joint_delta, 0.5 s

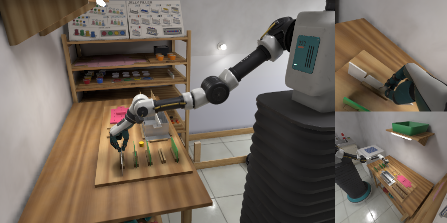R joints 45 6 39 7 -47 -3, 663 -300 79, 0 0 -100, 100 -5 0, 0, tips 15 37 125, 24 53 126, 7 53 126, -10 41 66, -21 39 60. Torso joints 455. Base. Camera 674 605 630, -22 -89 -39, -97 25 -2

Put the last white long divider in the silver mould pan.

R486502557499457505499t502518492i497491496m499493495r500500495l501500497 B500500500
